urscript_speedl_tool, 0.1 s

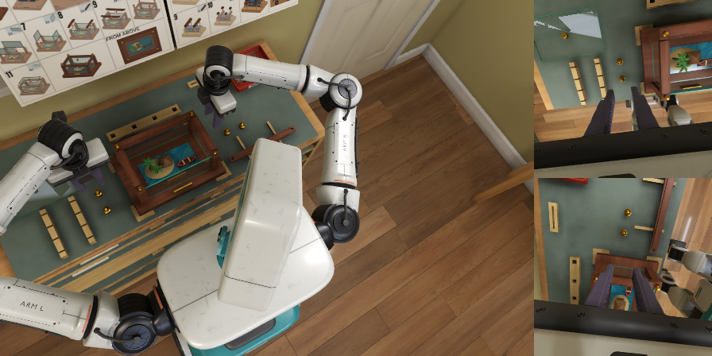R 21 1042 576, -1 100 1, 52 1 -85, 36. L -271 1020 348, 0 100 0, 85 0 53, 32. Base. Camera 1237, 16 92 35, 99 -17 0

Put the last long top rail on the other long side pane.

speedl(in_tool([0.204, 0.101, -0.001, 0.00, 0.00, 0.00]), a=5) # right
rq_move(183) # right
speedl(in_tool([0.000, 0.000, 0.000, 0.00, 0.00, 0.00]), a=5) # left
rq_move(191) # left
set_base([0.000, 0.000, 0.00])
